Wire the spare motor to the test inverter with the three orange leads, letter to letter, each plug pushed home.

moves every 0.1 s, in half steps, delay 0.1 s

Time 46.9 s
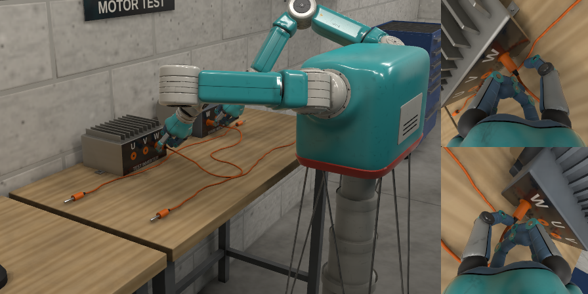C519 R499640698447579532552500585028t500489615i488500596m500530623r517500576e568544708 L458637634452582530553500585046t500530624i488500597m500470623r517500576e477571549

R500490484500502500500t500502497 L503490495
R517480482496506499500t500501501 L506476485500496500500
R535470484494512499500t500501503 L507462473500492502500
R548470487488522499500t500500503 L499456461498482501500
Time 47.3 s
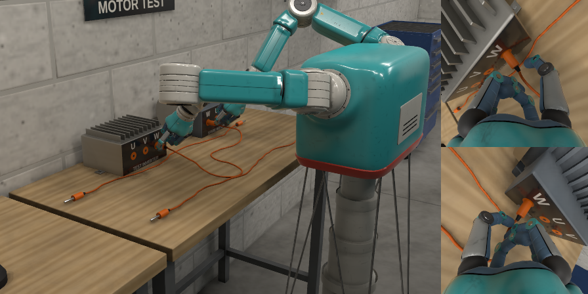C519 R501638695449580532555501584026t500490614i488500596m500530623r517500576e568542707 L459634632451582529551500586046t500530624i488500597m500470623r517500576e478569548

R552478490484528498500t500499503 L489460452496474499500
R551484494483532496500 L479464450496470499500
R550488496481534495500t500499502 L474468448498468501500
R552488498480534497500 L470474447497468503500
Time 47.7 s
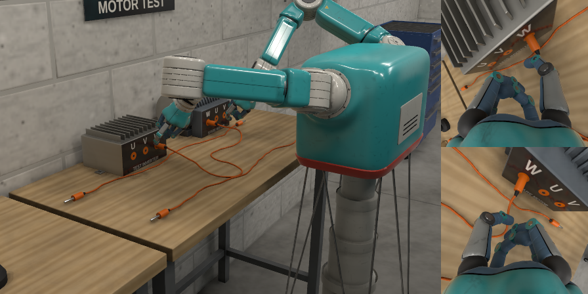C519 R512634694458584533572509569027t500489617i488500596m500530623r517500576e572537709 L456626622446583518534502594046t500530624i488500597m500470623r517500576e480565543

R553490501482532498500t500499502 L465478448496468501500e508484483
R552492505483532496500e522484518 L463482450496468501500e507484487
R551494509483534496500 L463486450496468501500
R550496516483534496500t500499501 L459490449496470501500
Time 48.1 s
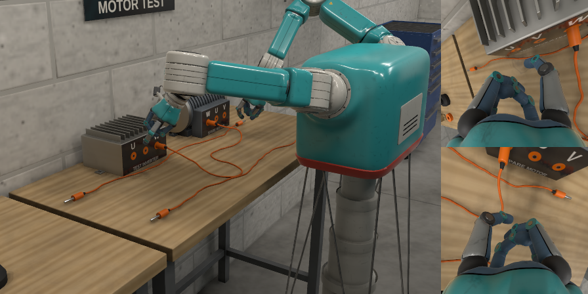C519 R524632694468590530587515548028t500488619i488500596m500530623r517500576e577533714 L448622610443582502510504599046t500530624i488500597m500470623r517500576e482561539

R548498524480532497500t500498501 L459494451498470501500
R536502536480532497500 L456498454498468501500
R526504544483532496500t500499501 L456500454496468501500
R512504550483532496500 L454504454496470501500
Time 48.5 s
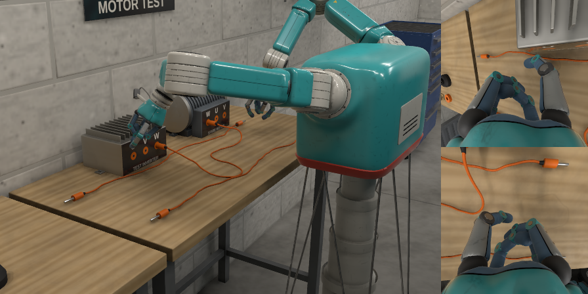C519 R533633701478595523597518519030t500486620i488500596m500530623r517500576e585533724 L437621598445582485484507598046t500530624i488500597m500470623r517500576e482562537

R502504552483532496500 L453508456496470501500
R491506551482534498500 L453510457498468501500
R486506550482534498500 L452512459498468501500
R480504549482532498500e510526525 L452516459496470501500
